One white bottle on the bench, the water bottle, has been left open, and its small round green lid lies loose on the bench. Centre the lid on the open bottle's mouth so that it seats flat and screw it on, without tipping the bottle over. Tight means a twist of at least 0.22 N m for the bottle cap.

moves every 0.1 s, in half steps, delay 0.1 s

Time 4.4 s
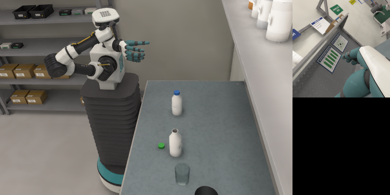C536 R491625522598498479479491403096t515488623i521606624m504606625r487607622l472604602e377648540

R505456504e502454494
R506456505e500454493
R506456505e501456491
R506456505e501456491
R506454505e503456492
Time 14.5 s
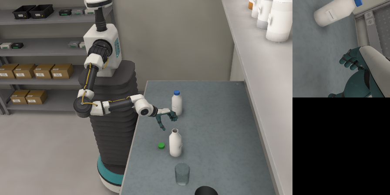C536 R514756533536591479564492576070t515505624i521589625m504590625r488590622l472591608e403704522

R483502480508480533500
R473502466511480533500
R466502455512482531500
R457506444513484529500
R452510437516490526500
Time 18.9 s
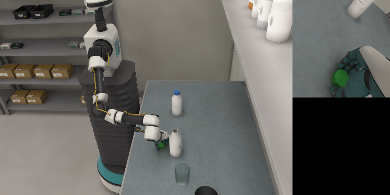C536 R501779513500600501550499587040t515519624i521574625m504574625r488575622l472578609e424718529

Rt500503500i500495500m500495500r500495500l500496500
R498492503t500504500i500495500m500495500r500495500l500496500
R494470505t500499500i500495500m500500499r500495500l500495500
R490442507t500503500i500499500m500498499r500494500l500492500
R488412506499502502500t500510498i500497499m500497499r500496500
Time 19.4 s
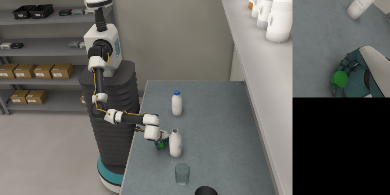C536 R500777513500600501549499587033t515520625i521567626m504569626r488567622l472571609e422717528

R490392507500504500500t501515497i500496498m500496499
R495382506500504500500i500494498m500495499
R503382502t501514497i499493498m500494498
R516382495500502500500t501515497i499492498m500493498
R528386486500504500500i499491498
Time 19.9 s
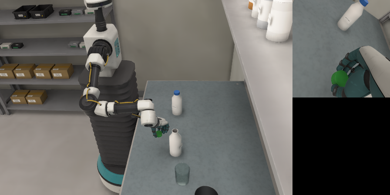C536 R499752514500600500551500586030t516523624i521567625m504570626r488563622l472565610e414696516

R541398478t501516496i500490498m501492498r500499500l501499500
R554408470502504501500
R566424464
R572436459500504500500
R569454464
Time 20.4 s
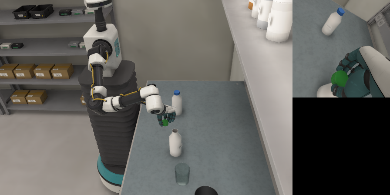C536 R510727507500600500554500584030t516523624i521566625m504569626r488562622l473564609e430698518

R558464471
R537478483
hold
Rt500514497i499493498
Rt500511498i499494499m500493498
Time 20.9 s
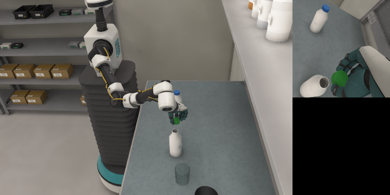C536 R522720500500600501555500584030t516523624i521566625m504569626r488562622l473564609e453698524

R498496503
hold
Ri500494498m500494498
R499496504
R498496506
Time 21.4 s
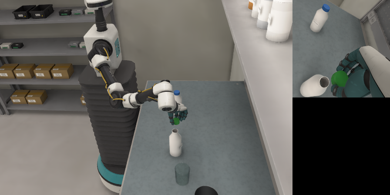C536 R522720500500600500555500584030t515523624i521566626m504569626r488562622l473564609e453698524

hold
hold
hold
R492526507
R489552509
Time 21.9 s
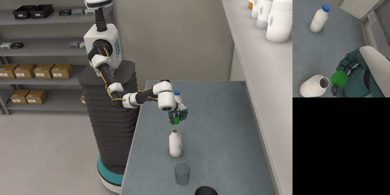C536 R522720501500600500555500584030t515523624i521566625m504569626r488562622l473564609e453698524

R487564508
R492556504
R496538505
R499522504
R499506504
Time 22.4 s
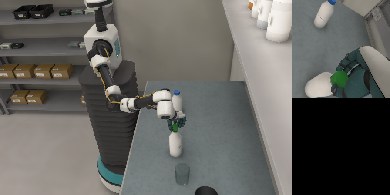C536 R520733501500600500555500584030t515523624i521566625m504569626r488562622l473564609e448704525

hold
hold
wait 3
R496496502
hold
R496496502
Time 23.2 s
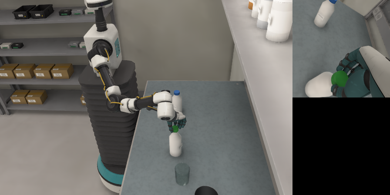C536 R520735502500600500555500584030t515523624i521566625m504569626r488562622l473564609e448704525

hold
hold
Rt500517496i499492498m501492497
R499500504t500518496
R499504504t501519496i499491498m501491497r500499500l500499500
R499508504
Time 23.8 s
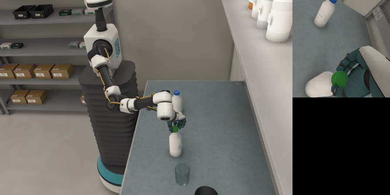C536 R520735502500600500555500584030t515523624i521566625m504569626r488562622l473564609e448704525

R498508503
R498508503
R499506502
R499508502
R498504503
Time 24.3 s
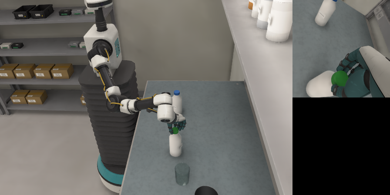C536 R520738502500600500555500584029t515523625i521566625m504569626r488561622l473563609e448705526

hold
R498496503
hold
hold
R498498503t501519495i500490498m500490497
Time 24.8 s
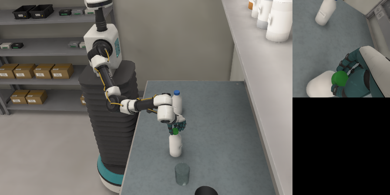C536 R520739501500600500555500584029t515523625i521566625m504569626r488561622l473563609e448706526

R498504503t501520494i500490497
R498512503500504500500
R499516504500522500500t501522494i499490497m501490496
R499512504500546500500t502525493i499489497m501489496
R500508503502566501500t503528492i499488497
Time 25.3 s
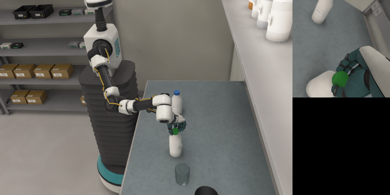C536 R520740502501600499562500578029t514523624i521565625m504568625r488561622l473563609e446706526

R500508503502578501500t503530491
R502510504502584501500
R502510504500586500500i500487496m501488496
R503510502502586501500
R503510502502586501500
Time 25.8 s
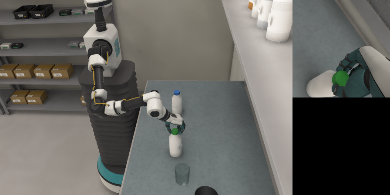C536 R521740502500600499597500522028t514524624i521565625m504569625r488561622l473563609e426706521

R503510502502584501500
R503510502500584500500
R503512502500586500500t505528491m500487496
R502512501502586501500
R501510498502586501500
